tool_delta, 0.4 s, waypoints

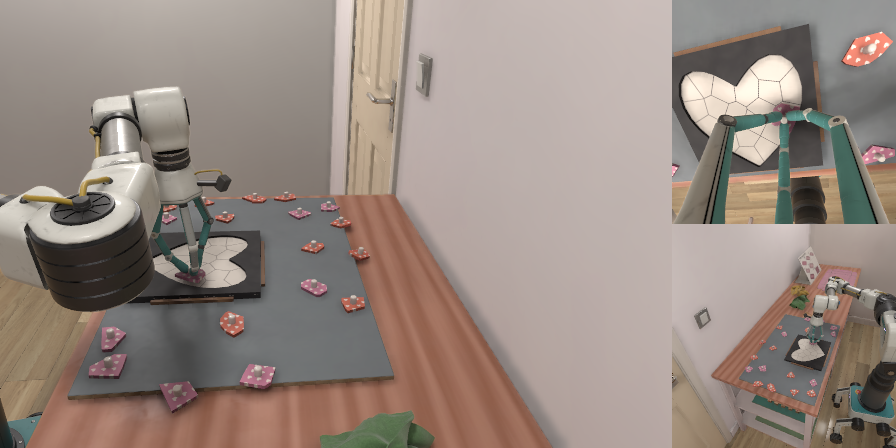R -249 489 852, 6 100 7, -54 9 -84, 7, tips 0 -9 199, 9 5 199, -9 6 199. Base. Camera 535, 2 42 91, 100 -4 0

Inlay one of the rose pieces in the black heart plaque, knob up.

R501501509504500503493t500506498i491494497m508496497 B500500500
